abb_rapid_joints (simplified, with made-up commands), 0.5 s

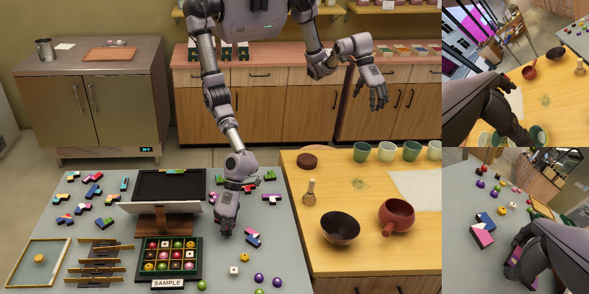R joints 22 -3 46 -38 -45 64, 576 -305 16, 0 0 -100, 75 -66 0, 43, tips 15 17 124, 23 73 125, 5 77 125, -11 40 60, -27 38 54. L joints -1 22 137 17 -97 16, 419 321 311, 0 0 -100, -100 0 0, 96, tips 15 12 123, 26 -105 124, 5 -106 125, -16 -106 122, -40 -102 103. Torso joints 607. Base. Camera 1367 -635 953, -77 29 -57, 36 93 -1
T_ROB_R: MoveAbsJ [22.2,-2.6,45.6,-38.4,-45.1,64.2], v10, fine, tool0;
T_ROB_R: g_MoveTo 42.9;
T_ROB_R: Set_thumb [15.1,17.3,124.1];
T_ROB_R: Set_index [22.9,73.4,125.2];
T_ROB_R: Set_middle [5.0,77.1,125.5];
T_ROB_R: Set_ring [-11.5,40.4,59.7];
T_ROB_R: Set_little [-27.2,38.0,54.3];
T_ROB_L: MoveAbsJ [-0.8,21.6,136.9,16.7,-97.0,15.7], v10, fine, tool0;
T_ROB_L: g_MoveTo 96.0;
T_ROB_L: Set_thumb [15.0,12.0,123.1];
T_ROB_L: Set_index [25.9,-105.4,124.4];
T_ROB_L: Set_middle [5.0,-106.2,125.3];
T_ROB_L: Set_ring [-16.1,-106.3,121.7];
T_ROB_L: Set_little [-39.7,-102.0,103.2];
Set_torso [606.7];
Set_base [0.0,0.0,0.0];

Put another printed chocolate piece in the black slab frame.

T_ROB_R: MoveAbsJ [21.8,-5.2,45.7,-41.7,-46.0,66.4], v60, fine, tool0;
T_ROB_R: g_MoveTo 27.9;
T_ROB_R: Set_thumb [15.1,22.9,123.4];
T_ROB_R: Set_index [23.0,72.3,124.4];
T_ROB_R: Set_middle [5.0,71.5,124.4];
T_ROB_R: Set_ring [-11.5,41.9,58.4];
T_ROB_R: Set_little [-27.1,38.7,53.7];
Set_base [0.1,0.2,0.0];
